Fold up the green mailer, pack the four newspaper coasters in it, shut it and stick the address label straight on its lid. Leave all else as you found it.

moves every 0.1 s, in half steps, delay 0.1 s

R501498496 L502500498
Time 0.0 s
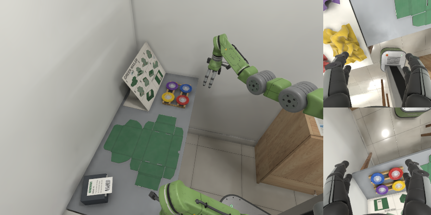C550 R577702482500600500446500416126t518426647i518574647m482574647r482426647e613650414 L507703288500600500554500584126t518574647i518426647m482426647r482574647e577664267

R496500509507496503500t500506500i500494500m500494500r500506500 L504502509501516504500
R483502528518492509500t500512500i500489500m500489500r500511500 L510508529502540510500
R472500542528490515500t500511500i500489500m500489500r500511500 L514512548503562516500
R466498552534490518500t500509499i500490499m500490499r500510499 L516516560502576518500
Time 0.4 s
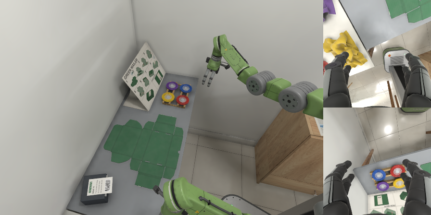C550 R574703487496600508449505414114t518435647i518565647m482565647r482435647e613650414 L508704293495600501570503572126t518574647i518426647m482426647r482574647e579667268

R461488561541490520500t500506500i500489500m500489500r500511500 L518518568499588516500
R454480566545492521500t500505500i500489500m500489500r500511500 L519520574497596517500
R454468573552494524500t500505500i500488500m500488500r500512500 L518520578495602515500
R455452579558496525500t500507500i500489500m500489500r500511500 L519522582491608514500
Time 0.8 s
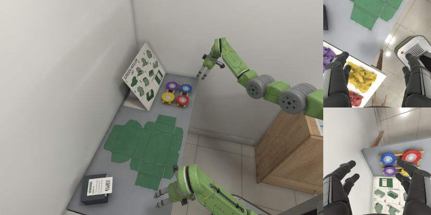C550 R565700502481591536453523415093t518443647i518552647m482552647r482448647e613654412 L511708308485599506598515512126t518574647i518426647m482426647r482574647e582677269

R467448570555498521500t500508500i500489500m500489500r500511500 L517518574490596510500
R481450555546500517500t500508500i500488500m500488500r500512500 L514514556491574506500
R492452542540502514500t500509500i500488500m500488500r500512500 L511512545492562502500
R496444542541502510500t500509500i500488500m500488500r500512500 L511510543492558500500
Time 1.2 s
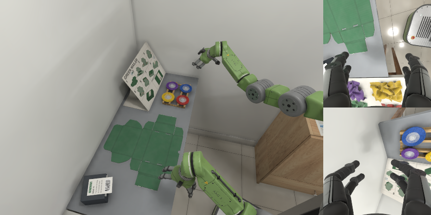C550 R559691516470572562450543425073t518452647i518540647m482540647r482460647e614659410 L514711322483598509586519454126t518574647i518426647m482426647r482574647e581681273

R498422541555502507500t500509500i500495500m500495500r500505500 L511512555488570500500
R498390539573502506500t500511500i500495500m500495500r500505500 L515518573486592501500
R497360527588500501500t500512500 L516520580484604501500
R497338515600496492500t500504499i500490498m500490498r500510498e501522484 L518520580486604501500e473508557
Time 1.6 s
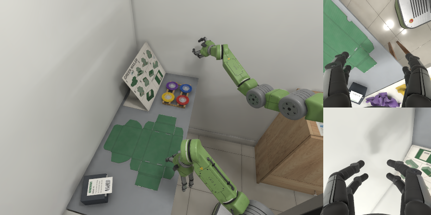C550 R558669527467534588446570453048t518466647i518530647m482530647r482470647e615664407 L517716337489599507539511409126t518574647i518426647m482426647r482574647e576681281

R484336481606488479500t500515496i500474492m500474492r500526492e507524482 L517518574488598502500
R461344440605478466500t500503499i500497499m500497499r500503499e507524482 L516516568492590502500
R457386431583478467500t500500501i500508502m500508502r500492502e504514489 L512510549494566501500
R470442445551486477500t500495502 L507502523498534500500
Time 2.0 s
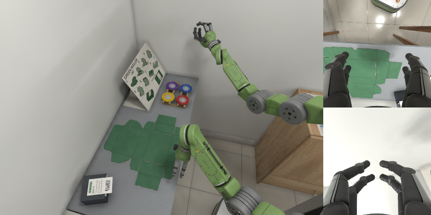C550 R551635522457474586463593509024t518476645i518516644m482516644r482484644e616669402 L520720354492600505471502404126t518574647i518426647m482426647r482574647e571683292

R486476460530490488500 L504502509500516500500
R483490465520488488500 L503502505500512500500
R483492467518488486500 L503500505500510502500
R483492467518490488500 L503500505500510502500
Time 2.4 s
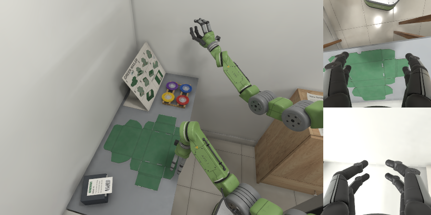C550 R546630513447462576472592526039t518472646i518527647m482527647r482472647e617668400 L521720357493600504458501409126t518574647i518426647m482426647r482574647e570682295

R481492469518492488500 L501500506500510500500
R481492469518492488500 L501500506500510500500
R481494467518490488500 L503502505500512500500
R481492467518490488500 L503500505500512500500
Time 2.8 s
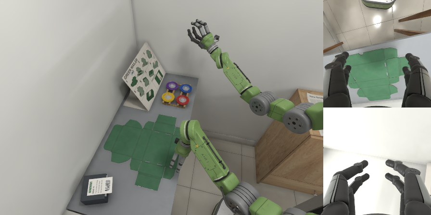C550 R542630507439458567479590537039t518472646i518528647m482528647r482472647e618668399 L521721359492600505450500413126t518574647i518426647m482426647r482574647e570682296

R463502436530482476500 L503500504500508500500
R427524382551466449500
R414568348557452427500
R429612343549446421500
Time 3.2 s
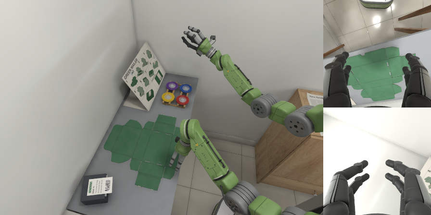C550 R529633488418463543494581559039t518472646i518528647m482528647r482472647e619669396 L522721360493600505446500416126t518574647i518426647m482426647r482574647e570682297

R456644354537446421500
R479652366526448425500
R504644377517448431500 L500498500
R529630382512448438500
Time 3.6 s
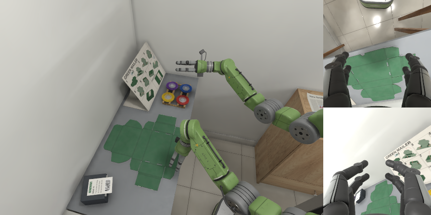C550 R520665457400509503508562578039t518472646i518528647m482528647r482472647e622672390 L522721360493600505446500416126t518574647i518426647m482426647r482574647e570682297

R550612386508450447500
R561592390503452454500e509492482 Le498502502
R565572399503454463500e507488484 Le498504502
R565558409504456469500
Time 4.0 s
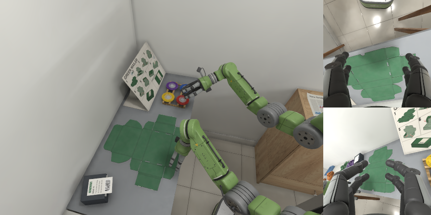C550 R532689433415544472502556583039t518472646i518528647m482528647r482472647e625673385 L522721360493600505446500416126t518574647i518426647m482426647r482574647e570682297

R563548420507458474500
R560540433508460480500
R554532446509464486500
R545526458508468490500
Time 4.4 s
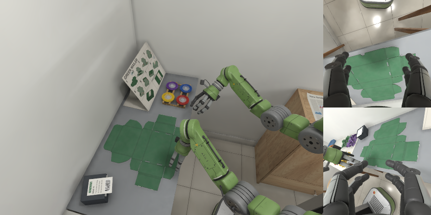C550 R544699418432559456490552585039t518472646i518528647m482528647r482472647e627673381 L522721360493600505446500416126t518574647i518426647m482426647r482574647e570682297

R531516471507478493500
R515506485
R503500493500496498500
hold
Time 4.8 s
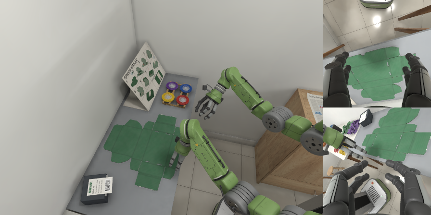C550 R551704412442564449480549585039t518472646i518528647m482528647r482472647e628672379 L522721360493600505446500416126t518574647i518426647m482426647r482574647e570682297

hold
hold
R501496496 L501498496
R503494493 L503498493
hold
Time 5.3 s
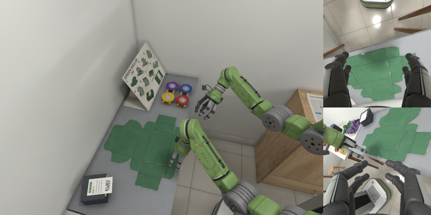C550 R551704412443564449479549584039t518472646i518528647m482528647r482472647e628672379 L522721360493600505446500416126t518574647i518426647m482426647r482574647e570682297

hold
hold
hold
B503495504
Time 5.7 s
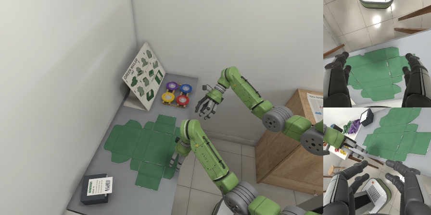C550 R551703412443564449479549584039t518472646i518528647m482528647r482472647e628672379 L522721359493600505446500416126t518574647i518426647m482426647r482574647e570682297

B509486512
R500500500 B516475521
B523465529
B528457536
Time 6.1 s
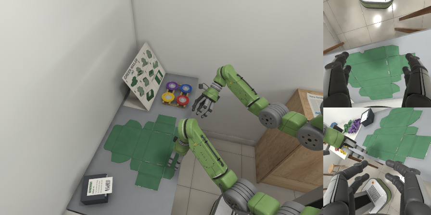C550 R546703415446565446476549584039t518472646i518528647m482528647r482472647e625672385 L519721361493600505450501413126t518574647i518426647m482426647r482574647e570682301

L502500508 B532451541
B535448544
B536447545
B534449544
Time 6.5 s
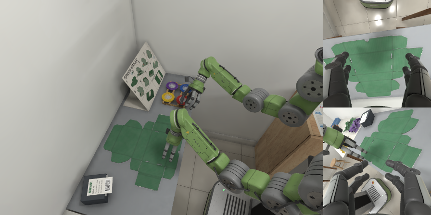C550 R530704430453564440465550580039t518472646i518528647m482528647r482472647e613672407 L510721373492600503461500408126t518574647i518426647m482426647r482574647e568682317

B531452541
B528458535
B522466528
B516476521
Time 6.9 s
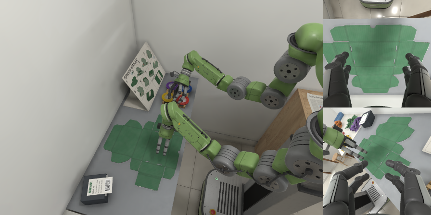C550 R514704440460564435456550575039t518472646i518528647m482528647r482472647e599672428 L501721382492600502472500404126t518574647i518426647m482426647r482574647e565682333

B509486512
hold
hold
hold
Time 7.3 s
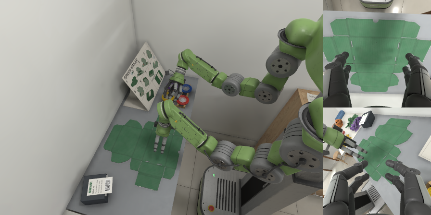C550 R510704442462564433454550574039t518472646i518528647m482528647r482472647e593672434 L498721384492600502475500403126t518574647i518426647m482426647r482574647e564682338

hold
hold
hold
hold
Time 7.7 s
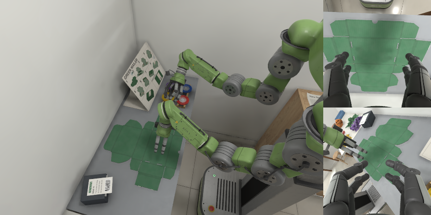C550 R510703441462564434454549574039t518472646i518528647m482528647r482472647e593672434 L499721383492600503475500403126t518574647i518426647m482426647r482574647e563682339

hold
hold
hold
L499538504499500496500
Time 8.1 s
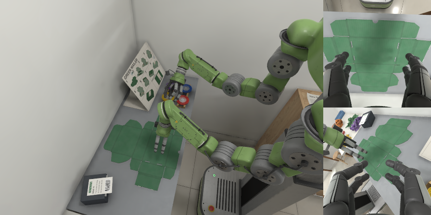C550 R510703442462564433454549574039t518472646i518528647m482528647r482472647e593672434 L498721383492600502475500403126t518574647i518426647m482426647r482574647e563682339

L496578511498500490500
L496588511498502490500
R500500498 L496578509498502492500
R499502496498502498500 L497566507
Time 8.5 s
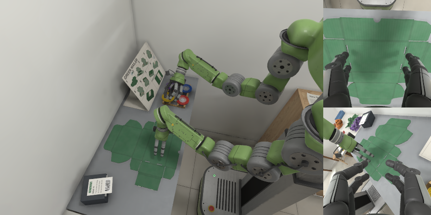C550 R510704442462564433454549574039t518472646i518528647m482528647r482472647e593672434 L498736385498600501475500403126t518574647i518426647m482426647r482574647e562683340

R496506493 L500554502500500498500
R494508491498504498500 L500548500
R490512490495506497500 L498542498
R485518489493506495500 L500530498
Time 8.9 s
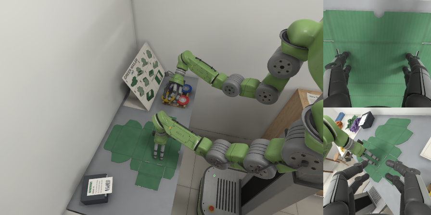C550 R509705441462564433456551574039t518472646i518528647m482528647r482472647e593673434 L497747386501600500475500403126t518574647i518426647m482426647r482574647e560683341

R483520489493508495500 L500518498
R481524488493508493500
R478526484491510494500 L503518495
R474528485491510494500 L507518494t499498501r500498501
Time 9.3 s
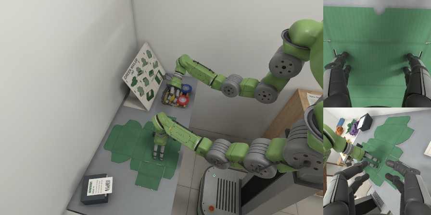C550 R506709439461561431462557573039t518472646i518528647m482528647r482472647e591673435 L497749387500600500474500403126t519575646i518426646m482426646r482575646e559683342

R475528487491510494500 L513518493
R476528484491510494500 L524518489
R478528484491512494500 L540518486t500497501r500497501
R480526484491512494500 L555516481
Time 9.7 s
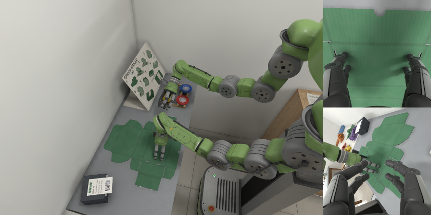C550 R499717435459558429472566570039t518472646i518528647m482528647r482472647e588675435 L498749386499600500475500403126t517576646i518425646m482425646r482575646e561684341

R482524483491510494500 L565516479i500502501m500502501
R482524483491510494500 L571516477t501496502
R481522486493510493500 L574516475t502496502i500503501
R481522488493510493500 L574516475r500497501
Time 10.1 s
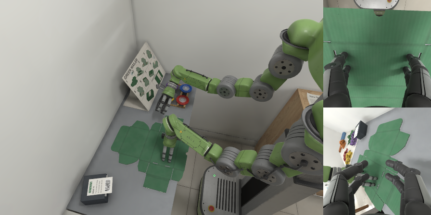C550 R495721433457555428479571567039t518472646i518528647m482528647r482472647e586676435 L509749384499600500474500403126t517575646i518424646m482425646r482575646e570689336

R483518489493508495500 L573516477m500503501
R487516488495506497500 L567514478t502495502i500504502
R490512490496506499500 L561514479r500497502
R494508493498504498500 L547514482
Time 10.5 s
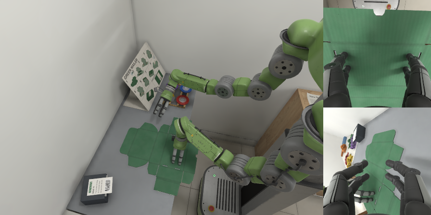C550 R491726430455552428486576564039t518472646i518528647m482528647r482472647e583676435 L523749380499600500474500403126t518575646i518425646m482425646r482574646e581693329

R497504496498504498500 L532514487
L520514490i500505502m500503501
R500500498500500500500 Lt502495501r500496501
Lm500504502
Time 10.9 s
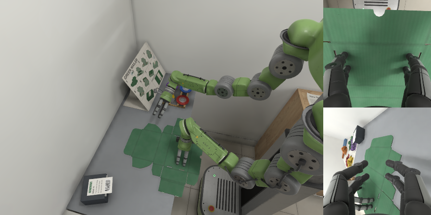C550 R490727430454551428488577563039t518472646i518528647m482528647r482472647e583676435 L528749378499600500474500403126t518575647i518425646m482425646r482575647e585694326

Lt501495502
Li500506502
Lt501495502
hold
Lt501494502
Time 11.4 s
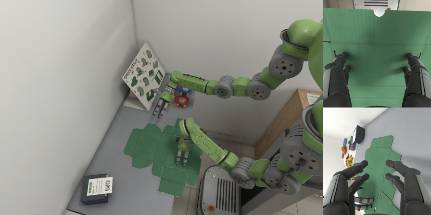C550 R490727430454552428488577563039t518472646i518528647m482528647r482472647e583676435 L528749378499600500474500403126t519574646i518425646m482425647r482574646e585694326

hold
R502498500 Lt500494502m500505502
Lr500496502
Li500506503
R500506498 L509514494501500504500
R500518498 L511514494505500515500
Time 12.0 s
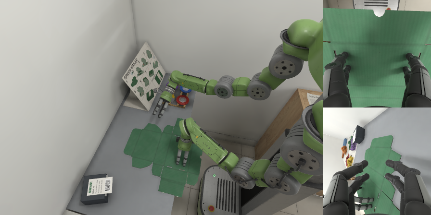C550 R490727430454552428488577563039t518472646i518528647m482528647r482472647e583676435 L528749378499600500474500403126t519574646i518425647m482425647r482574647e585694326

R500526500 L513512493507500523500
R498524500 L513512493507500525500i500506502
R498520500502502500500 L511512494508500527500m500505501r500495501
R496516501 L511512492508500527500
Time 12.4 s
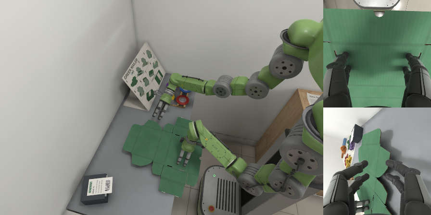C550 R490733430454551428488577563039t518472646i518528647m482528647r482472647e581676436 L529749378481598505474500403126t519574647i518426647m482426647r482574647e592696320

R495510495 L509512492506500519500
R489502488
R482502473 Lm500503501
R474500454 L504510497500500500500i500505501
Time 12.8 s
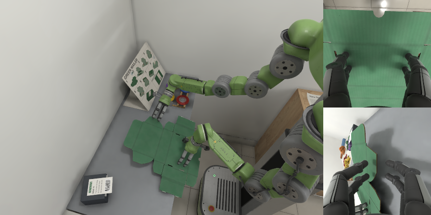C550 R489735429454552428488577563039t518472646i518528647m482528647r482472647e579676436 L529749378470595508474500403126t518573647i518427647m482427647r482573646e598697314

R476500452 Lm500502501r500497501
R485498466 L503510495t500496501
R494498481 L505504493
L510496490502500500500m500502501
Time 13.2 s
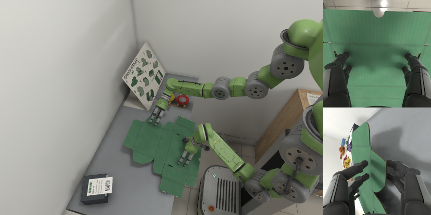C550 R484735420454552428489577563039t518472646i518528647m482528647r482472647e578676433 L530749378469595508474500403126t518572647i518428647m482427647r482573647e598697314

L511484483502502502500t501498501i500503501r500499501
L506476480t501500501m500499500r500502500
L491474475500500502500t500503499i500497499m500497499r500503499
L468476472t500503499i500496499
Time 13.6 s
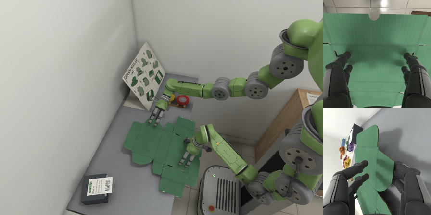C550 R483735420454552428489577563040t518472646i518528647m482528647r482472647e578676432 L531746375469595509473500404124t519571648i518431648m482428647r482572647e600697311

L452482473t500503499i500496499
L449488480
L458500486498500498500
L474514491496500493500
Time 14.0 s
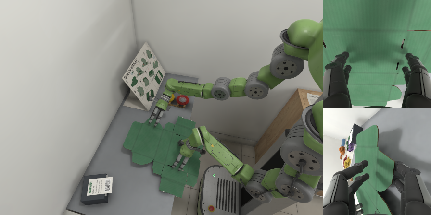C550 R483735420453552428489577563040t518472646i518528647m482528647r482472647e578676432 L522743370469595509473501404126t519574647i518427647m482426647r482574646e598696314

L483524497495500485500
L486532501493500475500
L488534502491500467500
L492532502490500463500
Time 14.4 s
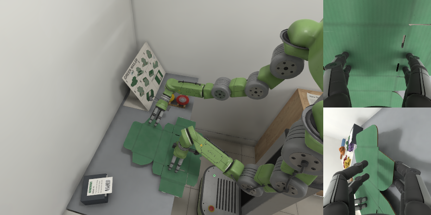C550 R483735420453552428489577563040t518472646i518529647m482528647r482472647e578676432 L517747369480598506473500404126t519575647i518426647m482426647r482574646e591696320

R505492497504494507500 L496532499492500471500t499498500
R513482493512484518500i500498499 L500526498495498485500
R527470491520472529500m500497499 L504524497499498496500t498497501
R538462486526464536500 Lr500499501
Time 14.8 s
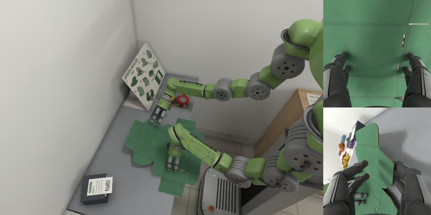C550 R485733419454552428480573565041t518472646i518530647m482530647r482472647e580677431 L516749370500600500473500404126t519576646i518425646m482425646r482575646e579693327

R547462482526458540500i500497500
R553466481527454541500i500496500m500497499 Lt498496502
R557468480527454543500m500496499 L505522495500500502500i500501501m500501501
R559472480525454542500 L505522495501500504500
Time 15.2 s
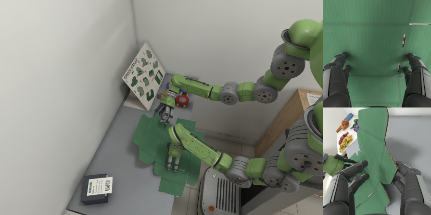C550 R497724416461555426438543565041t518472646i518529647m482529647r482472647e588681427 L516749370499600500473500404126t519576646i518425646m482425646r482575646e579693327

R561478479520456539500i500496499 L505522497502498510500t498496502
R565488481518456537500m500497500 L507522496506500517500t498496502r500499501
R565496481517458533500i500496499 L509522496508500529500t498495502i500502501
R565500481514462528500e537516482 L511520494510500541500e544514475
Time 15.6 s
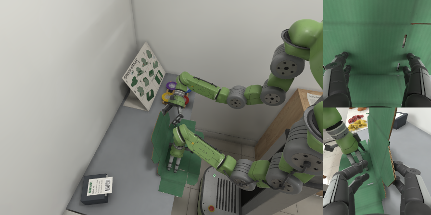C550 R511720412468556424411510545039t518472646i518528646m482528646r482472647e597684423 L516749370490599503474500404126t519576646i518425646m482426647r482574647e583694324

R563502481510470518500 L513522493514500550500t498494502i500503501r500500499
R558504484503480505500i500498500e518504490 L513522493515500554500m500500499e595522424
R550506486499490496500e528502486 L513524491515502552500t500492503i500505502r500501499e556514454
R546508485497496496500i500502501 L511524494512504549500i500506503
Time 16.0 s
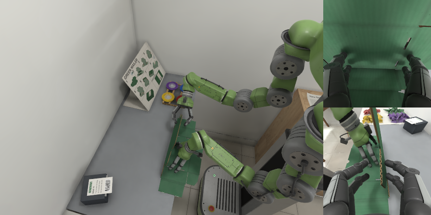C550 R525721409476558422404498528037t518472646i518525646m482528647r482472647e606686419 L517747369457590511476500403126t516577645i518422645m482427647r482573647e599697313

R540512486497496496500 L509526494511504545500t501491503i500507503m500499500
R534518489 L509526494510504539500t502490504i500509504
R529518490m500496499 L507528494506504531500i500510504
R525516493i500501500 L504528497505504524500t503489504i500511504
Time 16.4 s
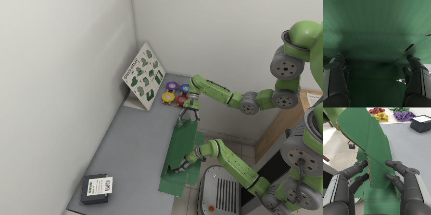C550 R535723406478557421404499526039t518472646i518527647m482529647r482472647e613687416 L519747369432571518475501403126t515577645i518422645m482426647r482574646e610697301

R515512495 L502528498501504516500i500512504
Lt503488504i500512505
Lt504487504i500513505
R496504501 Lt504486505i500514505
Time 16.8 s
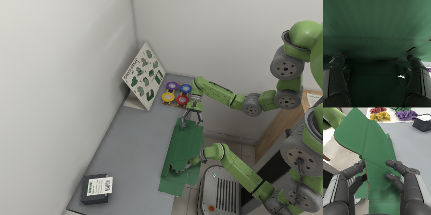C550 R538725405478557421404499526039t518472646i518528647m482528646r482472647e616688414 L519746369426564520475501403126t515577645i518422645m482426647r482574646e612696296

Lt505485505
R488498502 L497528496495502497500i500515505
R473488508 L495528497494502491500t505484505i500516505
R460482512500502500500m500498500 L495528497492502483500t506483505i500517506
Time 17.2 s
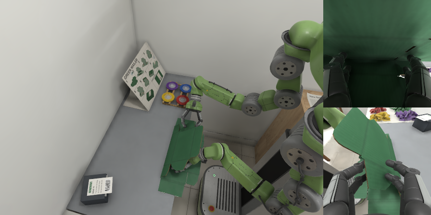C550 R537724405478557421403500526039t518472646i518528647m482526646r482472647e615687414 L519746369427565520474501403126t516577645i518422645m482426647r482574646e612696297

R452484514 L493528497491502475500t506482506
R447490519500504500500 L491528498489502466500t507482506i500518506
R440492528500508498500m500500501 L491530498487502456500t506481506i500519507
R442494536500512498500 L491532498485500448500t506481506i500520507
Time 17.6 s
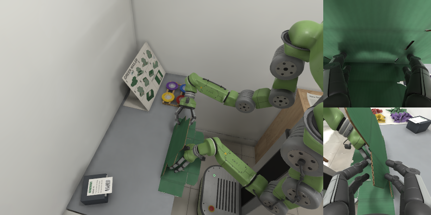C550 R528721408477557421404499528040t518472646i518528647m482526646r482472647e608686418 L518747369438577517474500404126t518577645i518422645m482426647r482574646e608697303

R450498543499516496500m500501500 L491532498486500442500t505480505i500521507
R462500553496518493500 L494534499486498442500i500522507
R473500569493520487500 L496534499486498442500t504480505i500523507
R487500568495518487500 L499532496488498451500t503480505i500523507
